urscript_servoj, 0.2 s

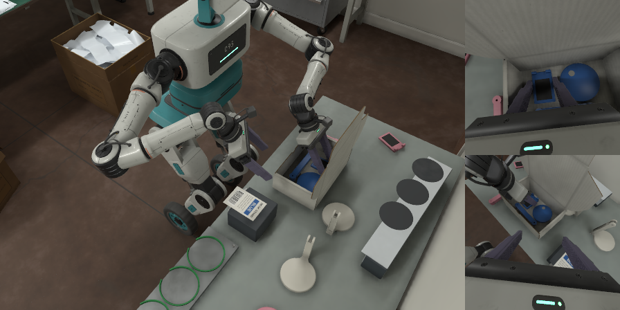R joints 62 73 -50 133 -98 71 18, 440 -203 158, 45 38 -81, 64 -77 0, 108. L joints 72 13 -83 90 -137 86 77, 567 5 21, 51 1 -86, 1 -100 -1, 55. Torso joints 301. Base. Camera 825 -879 1141, -38 50 -78, 80 60 -1
servoj([1.0828, 1.2719, -0.8682, 2.3148, -1.7073, 1.2344, 0.3151]) # right
rq_move(40) # right
servoj([1.2629, 0.2194, -1.4512, 1.5700, -2.3980, 1.4957, 1.3395]) # left
rq_move(146) # left
set_torso([0.301])
set_base([0.000, 0.000, 0.0000])

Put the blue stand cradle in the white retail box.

servoj([1.2612, 0.2198, -1.4521, 1.5695, -2.4002, 1.4926, 1.3396]) # left
rq_move(116) # left
